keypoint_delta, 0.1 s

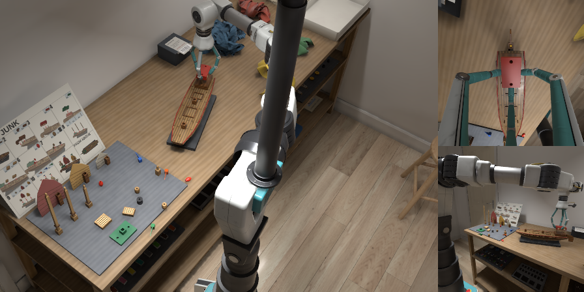R -5 1375 1581, 1 100 1, 70 0 -71, 46, tips 0 -30 199, 26 16 200, -23 14 200. Base. Camera 1524, 3 76 65, 100 -5 0

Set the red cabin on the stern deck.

R501501500509499490489499511t500505499i494493498m502498499 B500500500
